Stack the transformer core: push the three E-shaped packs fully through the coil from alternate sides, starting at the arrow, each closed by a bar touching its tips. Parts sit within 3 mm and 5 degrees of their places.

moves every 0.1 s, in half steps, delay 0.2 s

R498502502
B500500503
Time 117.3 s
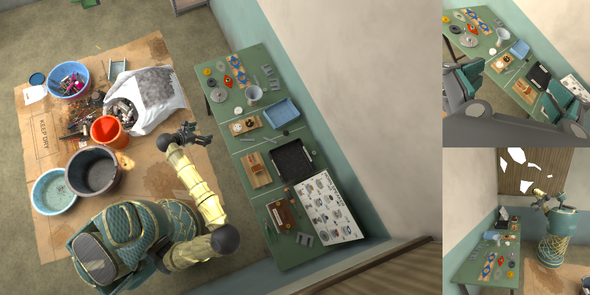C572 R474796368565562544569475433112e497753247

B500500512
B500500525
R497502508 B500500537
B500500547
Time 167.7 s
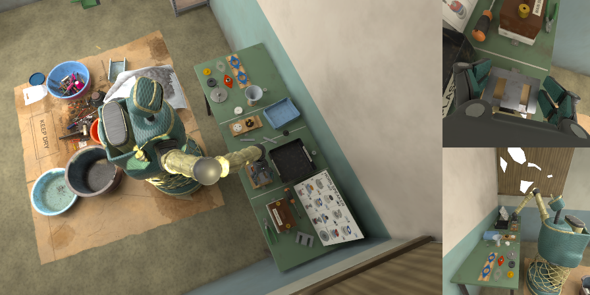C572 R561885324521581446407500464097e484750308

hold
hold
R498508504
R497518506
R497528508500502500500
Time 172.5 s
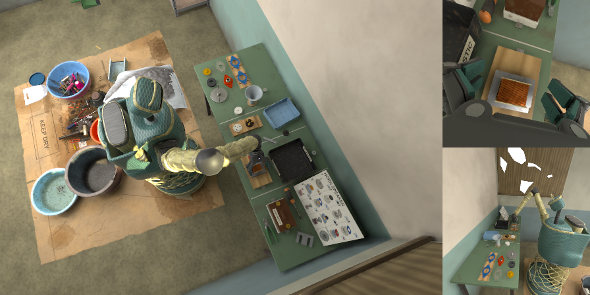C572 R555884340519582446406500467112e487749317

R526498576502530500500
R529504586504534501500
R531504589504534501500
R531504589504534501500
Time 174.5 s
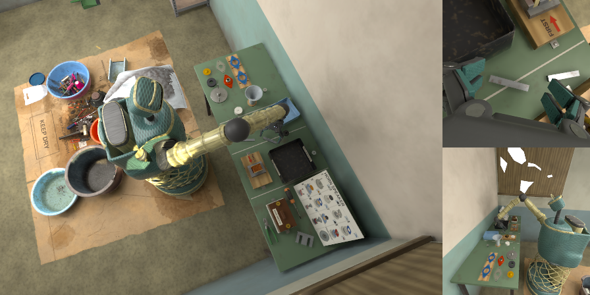C572 R576892395480587456409500541112e516769359

R504520499
R504532497
R505540495
R503540494
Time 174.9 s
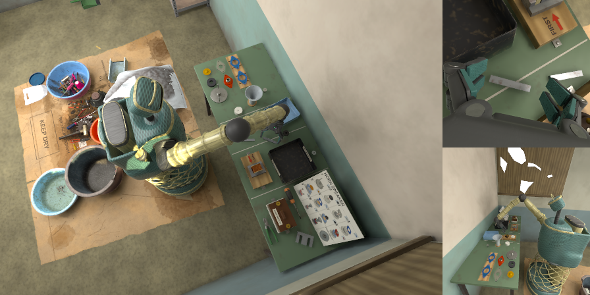C572 R577896395480587456409500541107e518771359

R500534498
R498522500
R498514500
hold
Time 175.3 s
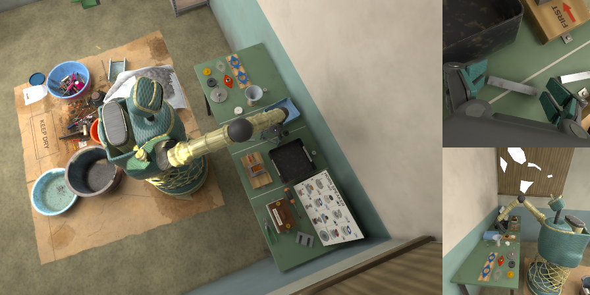C572 R577902394480587456409500541107e520774360

hold
hold
R500502500500500500476
hold
hold
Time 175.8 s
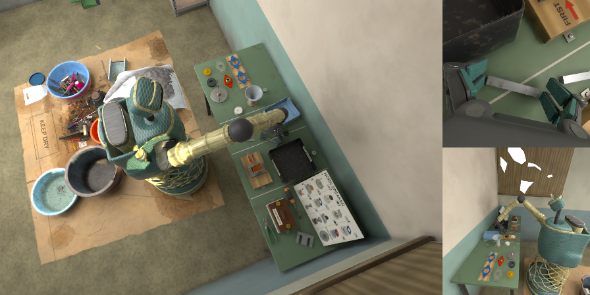C572 R577903394480587456409500541107e521774361

hold
hold
hold
R498492500
R498478502
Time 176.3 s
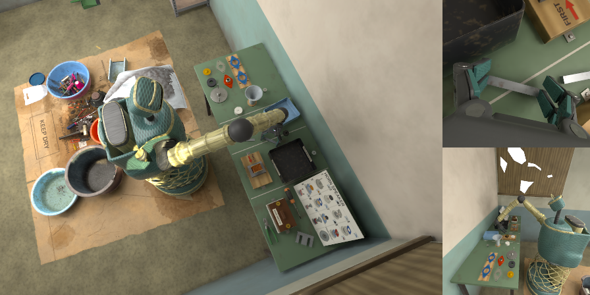C572 R577903394480587456409500541097e521774361

R497456506
R493438509500498500500
R486426500500492500500
R477426487500486500500
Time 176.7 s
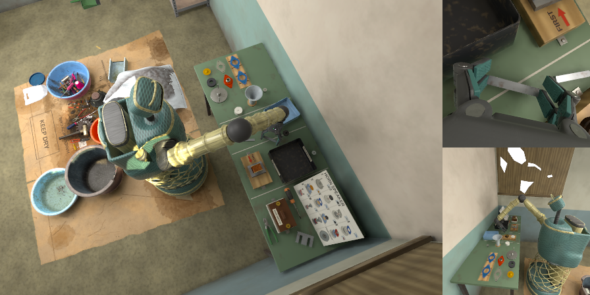C572 R577894395480587456409500541097e517770359

R468436468500478500500
R462452451500470502500
R460470438500468502500
R460484432500466500500
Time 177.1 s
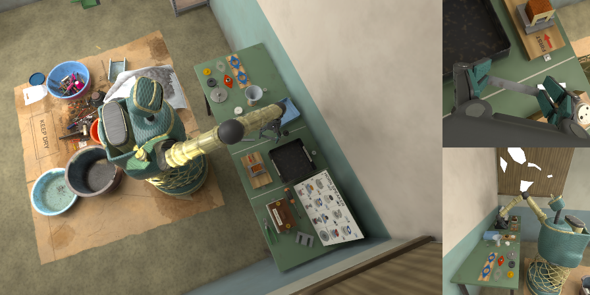C572 R571881390487588454404500528097e509761354

R461494430500466500500
R461498428500466500500e455474424
R461502430500466500500
R462508433500466500500
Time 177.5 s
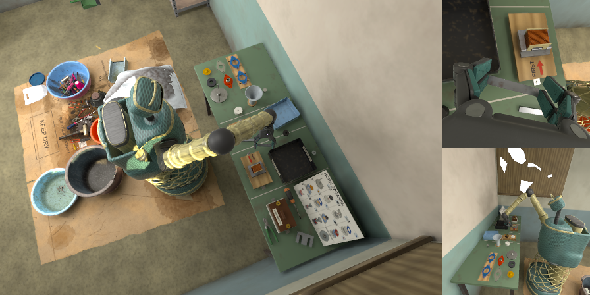C572 R561878373501588452400500499097e496751335

R464514437500468502500
R467520443500472502500
R472530452500476500500
R479538463500480500500
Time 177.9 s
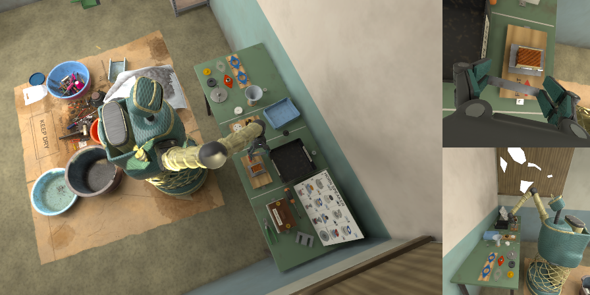C572 R553881358512588453403500475097e488749321

R485540476498488500500
R491536489498494500500
R497526496500498500500
R498516498
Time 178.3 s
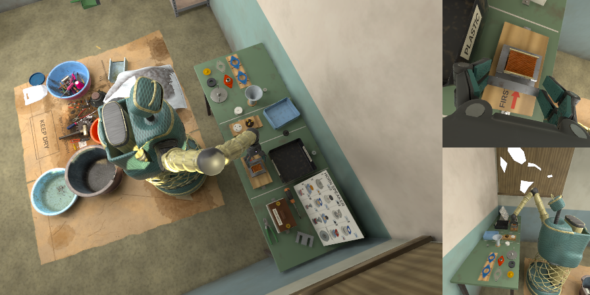C572 R550888352517587454406500465097e488750317

hold
hold
hold
hold
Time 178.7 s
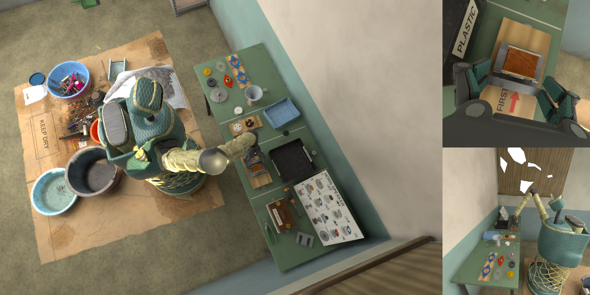C572 R550891352517587454406500465097e490751318

R500508498
R501514494
R503516490
R504514488
R501510490498500498500
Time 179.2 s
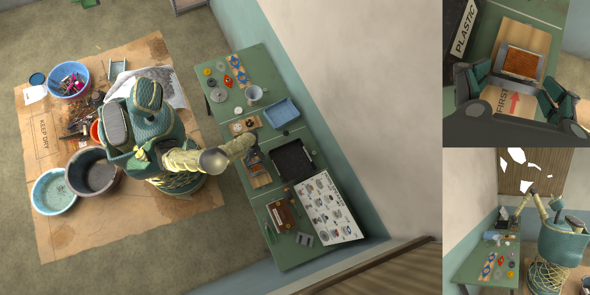C572 R550893351517587455406500465097e491752318

R501506494
hold
hold
R500502500500500500515
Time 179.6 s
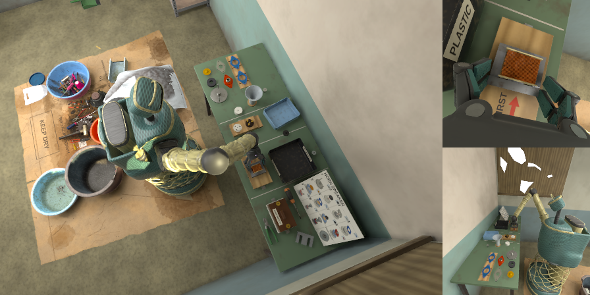C572 R551894349518587454406500465097e492752318

hold
hold
hold
hold
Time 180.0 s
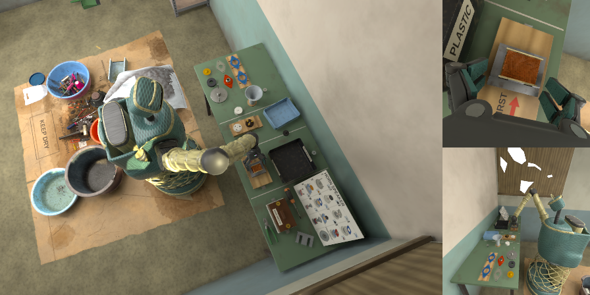C572 R551894349518587454406500465111e492752318

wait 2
R500496502
R500484502
R500468502
R498456500
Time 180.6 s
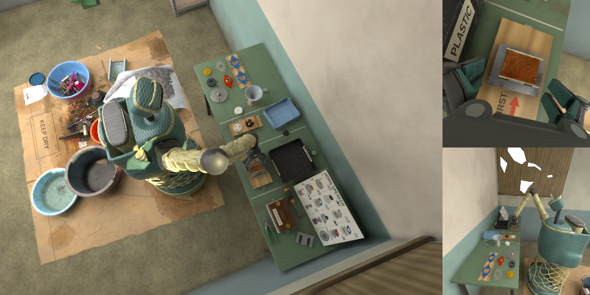C572 R551893349518587454406500465112e491751318

R500454500e463486471
R500456500
R502464500
R500472502
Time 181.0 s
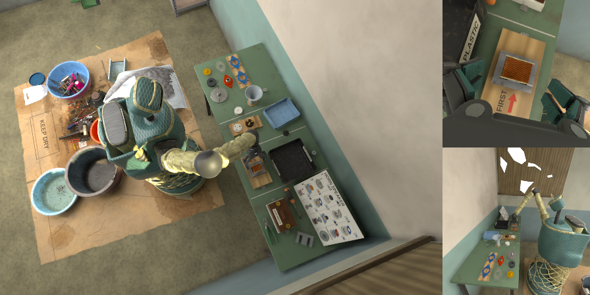C572 R550884349518587454406500465112e485749314

R500482502
R500490500
hold
hold
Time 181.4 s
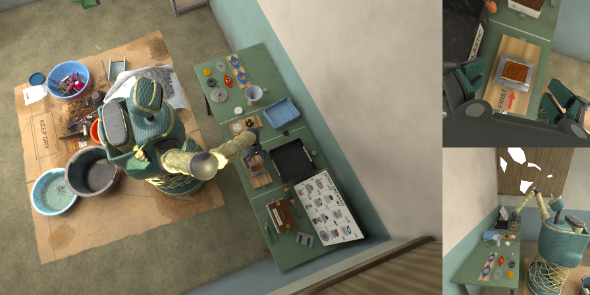C572 R551878349518587454406500465112e481747312

hold
B500500496
B500500484
B500500468
R499502496 B500500453
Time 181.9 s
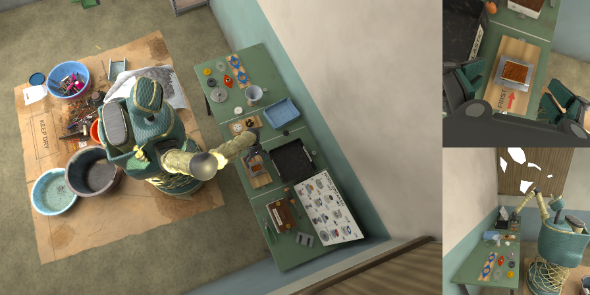C572 R550878349517587454406500465112e480747311

B500500442
B500500435
R498500500 B500500432
B500500434
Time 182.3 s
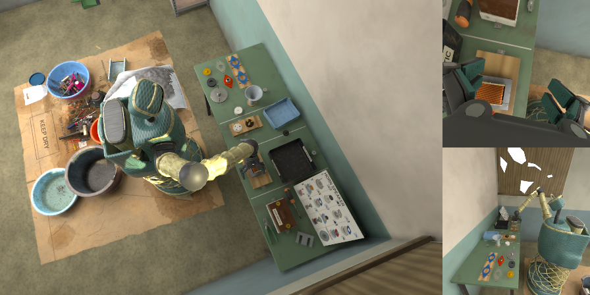C572 R541878323510587452402500480112e463747295

B500500441
B500500453
R501502504 B500500467
B500500483
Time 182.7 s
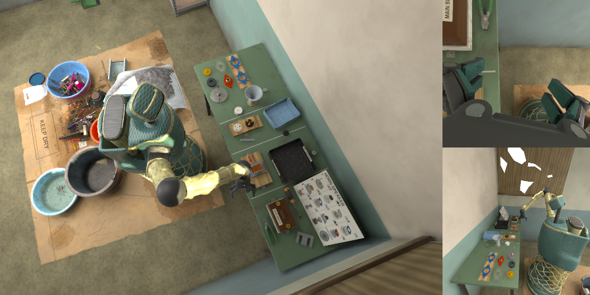C572 R524878295501587451400500499112e443747283

R503502504
hold
hold
hold
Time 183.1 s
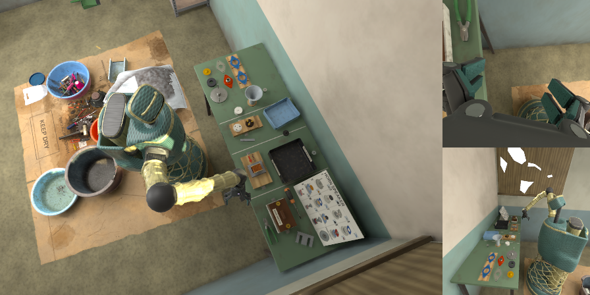C572 R519878289499587451400500504112e440747281

R506496497
R519490490500502500500
R539488479498504500500
R559490467496504499500
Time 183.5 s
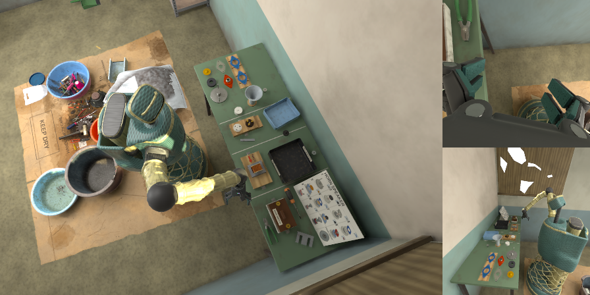C572 R521877289499587451400500504112e441747281

R574494459496506499500
R583498454498506500500
R587500451496506499500
R592500447496506499500
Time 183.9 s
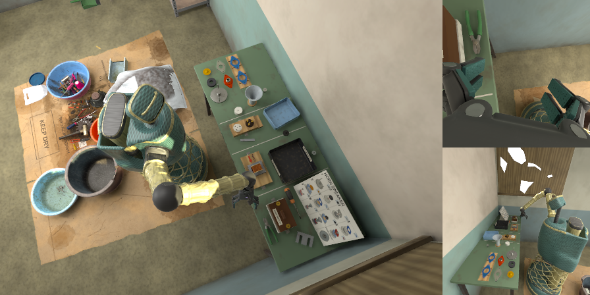C572 R534874281496586449400500508112e449751281

R595500448496508499500
R595502448494508499500
R595502448494506499500
R595502448494506499500
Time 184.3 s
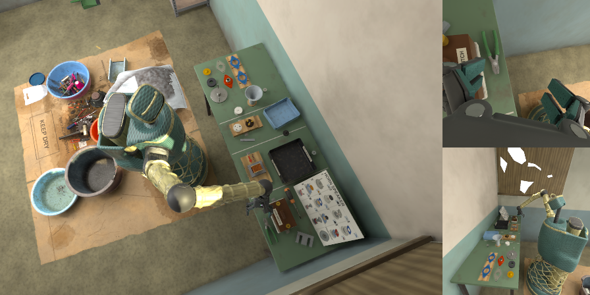C572 R554874269492585448401500514112e464759282

R594502446496506499500
R594502446496506499500
R596502446494506499500
R596502446494506499500
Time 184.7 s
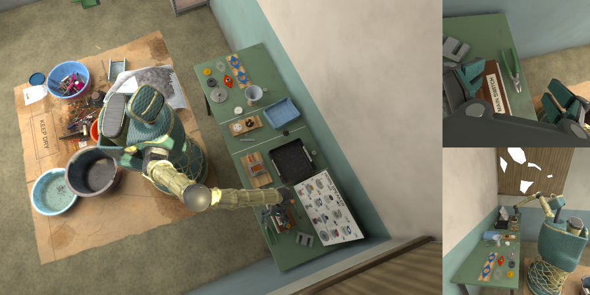C572 R575874257489584446402499519112e478770282

R595502448494506499500
R593504448494506499500
R589510449494506499500
R587516451494506499500
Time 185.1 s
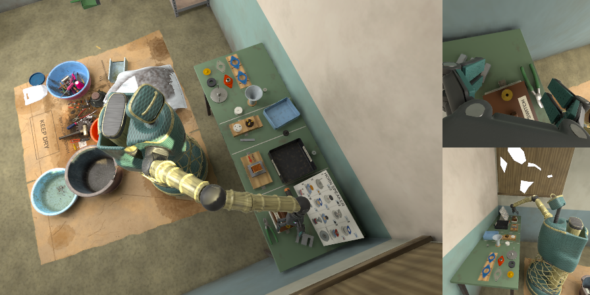C572 R595874245485582445403499524112e494786285

R578526456494506497500
R570538461496504498500
R552548470496502499500
R537554479496502499500
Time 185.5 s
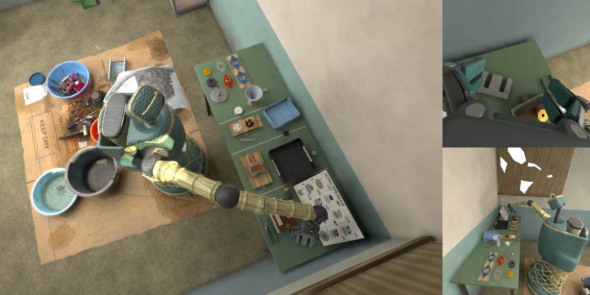C572 R611877236482581444404499529112e506803288

R522548489
R511540495
R504526501
R502516502
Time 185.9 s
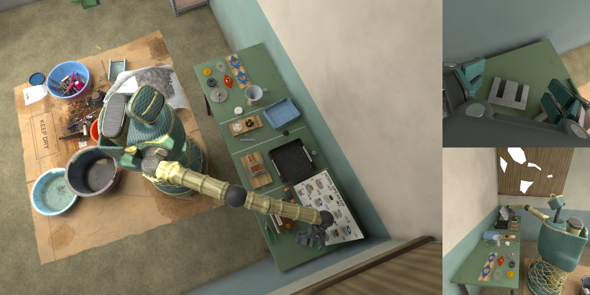C572 R620887231481580443405499531112e515823291

R500508502
hold
hold
hold
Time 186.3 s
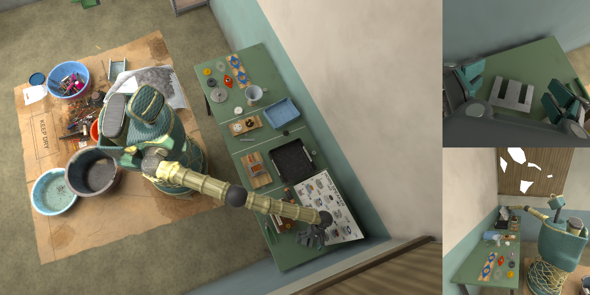C572 R621891231481580443405500531112e516826291

R499508504
R497518510
R496530514
R496536516
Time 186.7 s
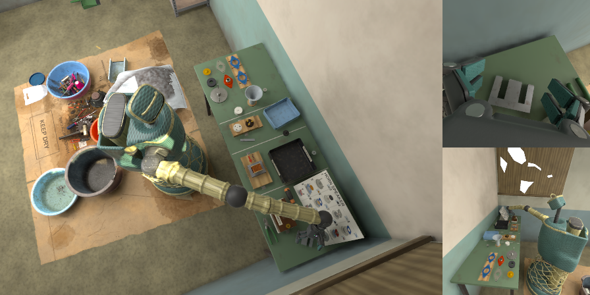C572 R620893232481580443405500531112e516826291

R497538510
R499532504
R500522500
R500512502
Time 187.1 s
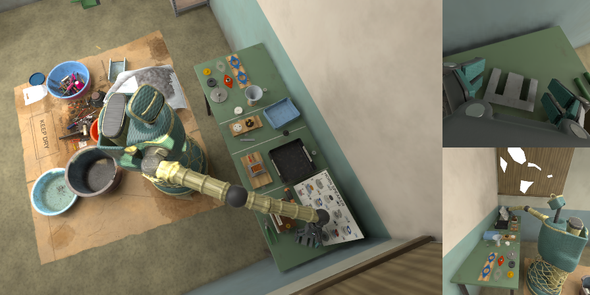C572 R620900233481580443405500531112e516826291

hold
hold
hold
R500502500
R500502500500500500471
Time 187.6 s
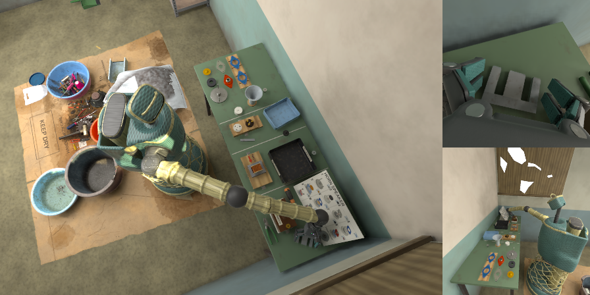C572 R620902234481580443405500531112e516828291

hold
hold
hold
R496504498
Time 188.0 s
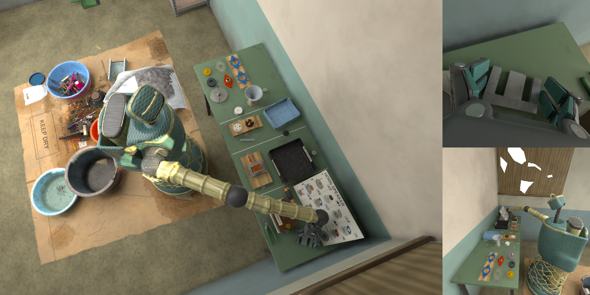C572 R620902234482580443405500531097e517828291

hold
hold
hold
R498492500
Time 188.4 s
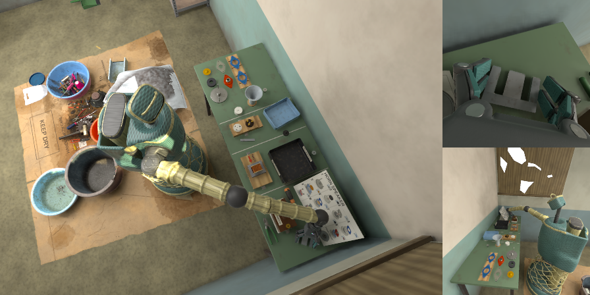C572 R620902233482580443405500531097e516828291

R498476500
R502450502
R501428506
R499416510
R494416511500498500500e487444508
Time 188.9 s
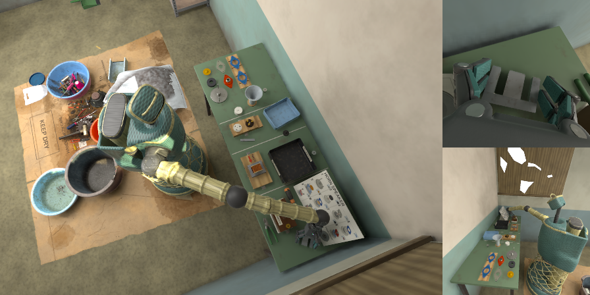C572 R620897233481580443405500531097e516826291

R484424528500496500500e477420509
R472434549500494500500
R457454571500490500500
R447476586500486500500
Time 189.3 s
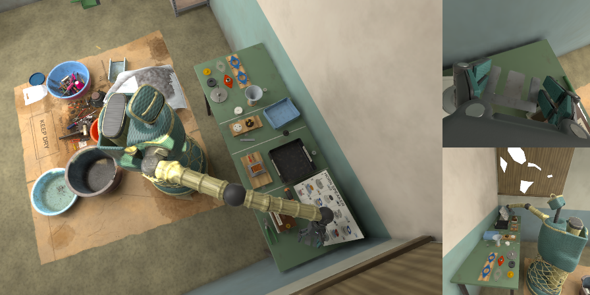C572 R619880236483580442404500529097e512813292

R443492596502486500500
R441496597502486500500
R441498597502486502500
R443498598502486502500
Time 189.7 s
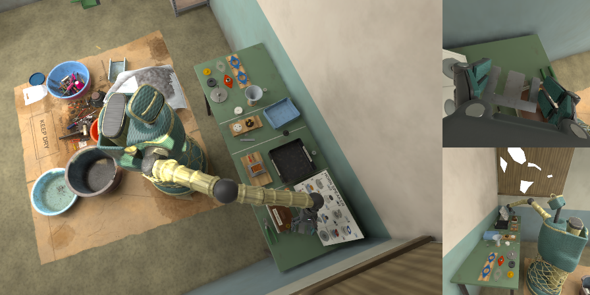C572 R608874253489579440402501520097e501790293

R445500598502486500500e462438527
R443500598502486500500e462442531
R443500599502486502500
R443500599502486502500
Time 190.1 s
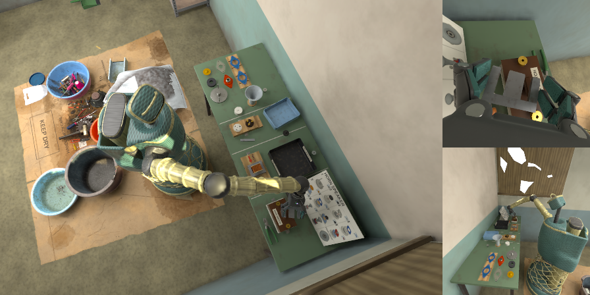C572 R594874277496579439400501507097e490772300

R445500598502486500500
R445500598502486500500
R443498598502486502500
R443500598500486502500
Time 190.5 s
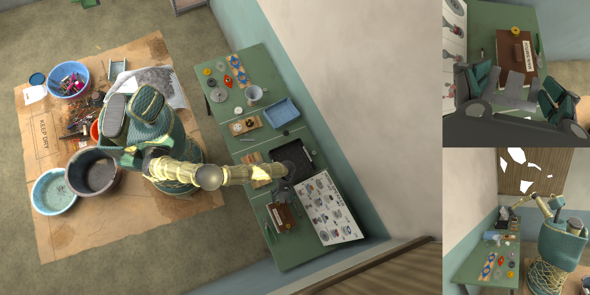C572 R584874295502579439400500497097e485764305

R445500598500486500500
R445500598502484500500
R443500598502484502500
R443500598502486502500
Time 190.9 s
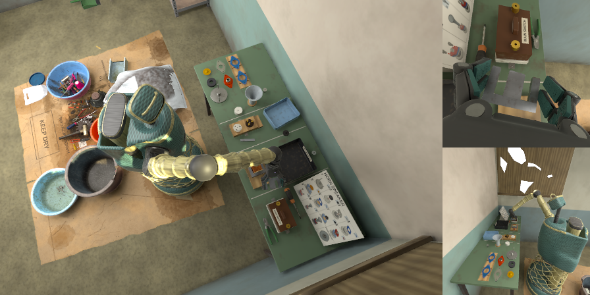C572 R570874319510579440401500484097e477754316

R445500598502486500500
R447502596502486500500
R450512590500486500500
R456524579500488500500
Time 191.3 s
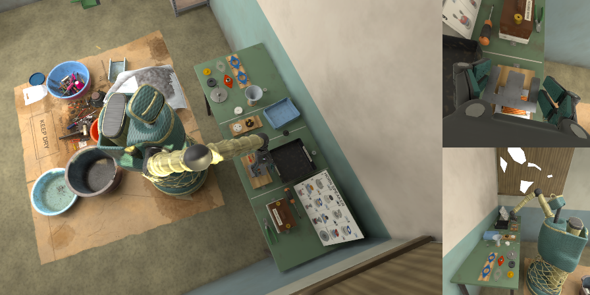C572 R558874340517579442404500473097e472749325

R468540560502492502500
R479552540502494502500
R489552521
R494542511
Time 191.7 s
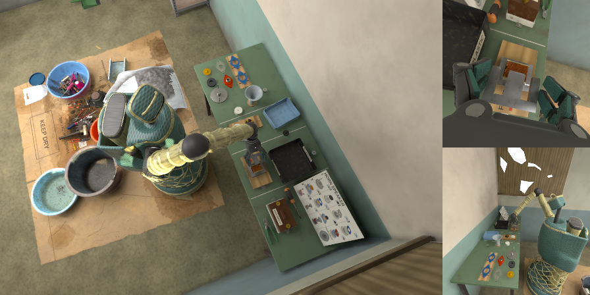C572 R549879354521579443406500466097e472748333

R497528506
R500518502
hold
hold
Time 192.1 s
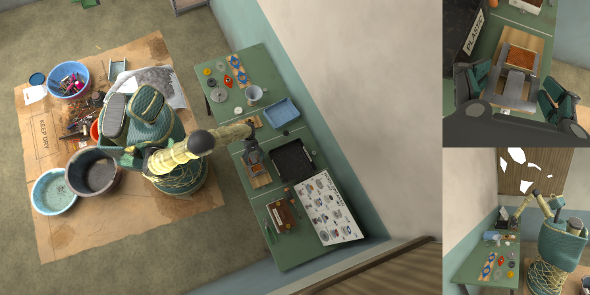C572 R548888357521579443406500465097e478752338

hold
R499506496
R499514490
R504514484
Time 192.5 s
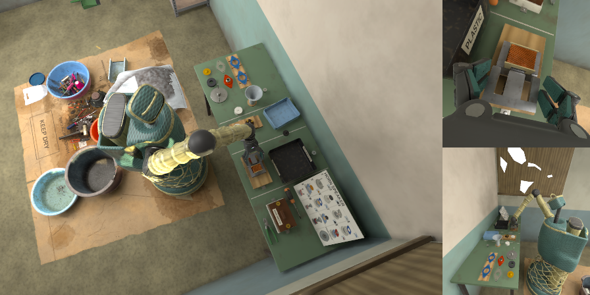C572 R548889356521580443406500465097e478752338

R507508481
R507502479
R507500477
R509500475
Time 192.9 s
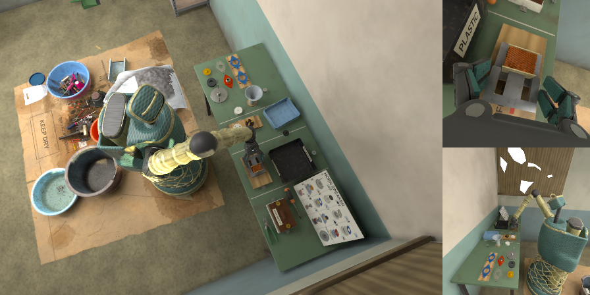C572 R549892353521580443406500465097e479753337

R509500475498500498500
R507500475
R507500477
R509500477
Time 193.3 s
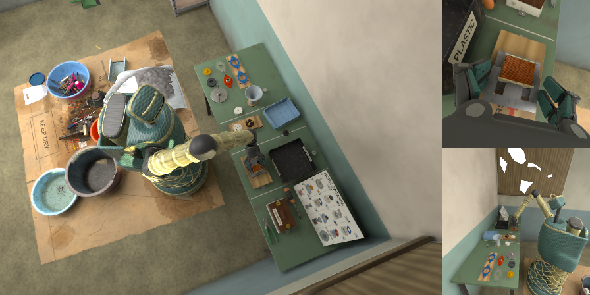C572 R551891348522579443406500465097e479753334

R509500477
R507500481
R504500486498500500500
R501500492
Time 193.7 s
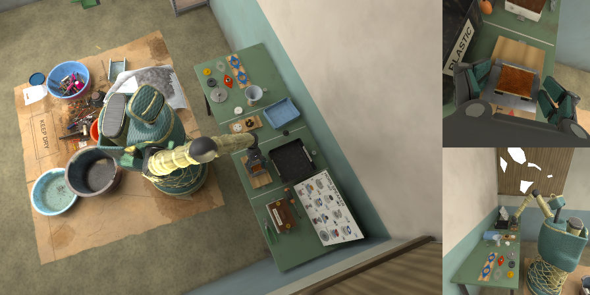C572 R553891343522579443406500465097e479754331

hold
hold
R500502498498500500515
R498502500
hold
